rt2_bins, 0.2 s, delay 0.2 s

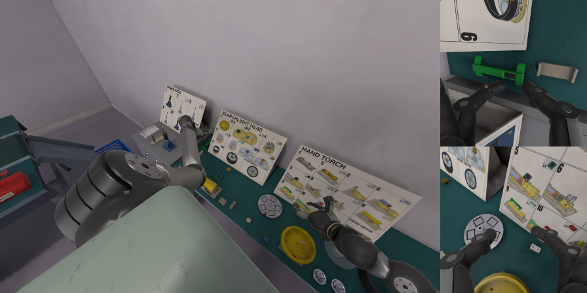R 535 -10 150, 50 58 -64, 75 -66 -1, 49, tips 0 -34 145, 23 103 129, 0 32 147, -23 100 131. L 517 654 54, 35 -3 -93, -93 -11 -35, 21, tips 0 20 145, 23 -101 131, 0 -18 146, -23 -101 131. Base. Head 46 46. Camera 111 59 764, 48 50 -72, 72 -70 0

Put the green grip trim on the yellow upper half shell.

0 128 128 128 128 128 128 156 128 128 128 128 128 128 128 128 128 128 128 128 128 128 127 128 128 128 211 128 128 128 128 128 128 128 128 128 128 128 128 128 128 128 128 128
